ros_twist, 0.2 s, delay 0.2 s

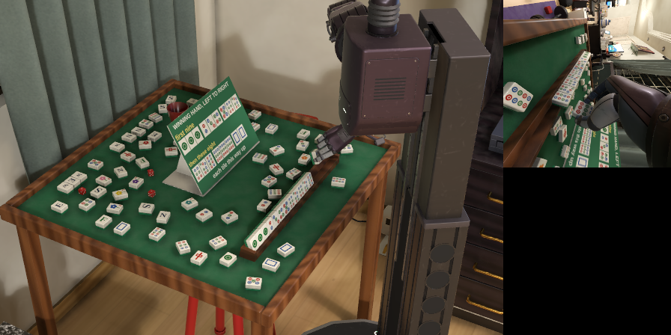R 109 -298 98, 62 -30 -72, 56 81 15, 13, tips 13 21 104, 13 56 105, 6 38 52, -8 35 47, -18 35 43. Base. Camera 476 1558 1367, -8 -82 -57, -100 10 0

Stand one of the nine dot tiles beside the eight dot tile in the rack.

twist: {linear: {x: -0.005, y: 0.002, z: -0.044}, angular: {x: -0.09, y: 0.00, z: -0.02}}
gripper: {position: 0.000}
thumb: {thumb_x: 0.000, thumb_y: 0.000, thumb_z: 0.000}
index: {index_x: 0.000, index_y: 0.000, index_z: 0.000}
middle: {middle_x: 0.000, middle_y: 0.000, middle_z: 0.000}
ring: {ring_x: 0.000, ring_y: 0.000, ring_z: 0.000}
little: {little_x: 0.000, little_y: 0.000, little_z: 0.000}
cmd_vel: {linear: {x: 0.000, y: 0.000}, angular: {z: 0.00}}
